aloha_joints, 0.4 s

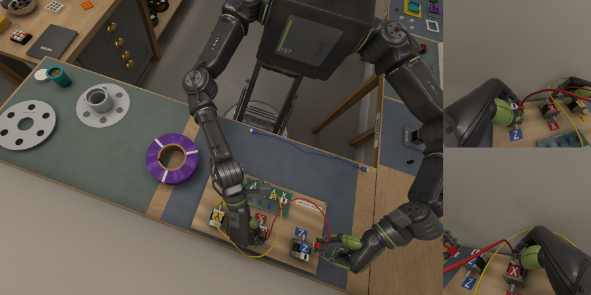R joints 72 12 -66 56 66 -37 56, 697 54 99, 7 73 -68, 100 -4 6, 0, tips 16 43 124, 17 53 126, 6 45 63, -10 43 56, -22 42 51. L joints 82 47 -79 71 102 -40 36, 661 206 135, 6 -70 -71, -100 -9 0, 2, tips 13 -35 125, 16 -60 127, 7 -45 63, -10 -42 56, -22 -41 51. Torso joints 371. Base. Camera 703 -105 717, -35 -5 -94, -33 94 7
[1.435, 0.828, -1.384, 1.247, 1.780, -0.700, 0.620, 0.03, 0.013, -0.035, 0.125, 0.016, -0.060, 0.127, 0.007, -0.045, 0.063, -0.010, -0.042, 0.056, -0.022, -0.041, 0.051, 1.265, 0.205, -1.156, 0.979, 1.150, -0.640, 0.981, 0.00, 0.016, 0.043, 0.124, 0.017, 0.053, 0.126, 0.006, 0.045, 0.063, -0.010, 0.043, 0.056, -0.022, 0.042, 0.051, 0.371, 0.000, 0.000, 0.000]

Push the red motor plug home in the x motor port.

[1.435, 0.825, -1.383, 1.241, 1.782, -0.702, 0.616, 0.00, 0.015, -0.046, 0.121, 0.017, -0.049, 0.123, 0.007, -0.045, 0.063, -0.010, -0.043, 0.056, -0.021, -0.041, 0.051, 1.263, 0.197, -1.162, 0.962, 1.151, -0.652, 0.974, 0.00, 0.017, 0.058, 0.118, 0.019, 0.037, 0.120, 0.006, 0.044, 0.064, -0.010, 0.044, 0.056, -0.021, 0.042, 0.051, 0.370, 0.000, 0.000, 0.000]
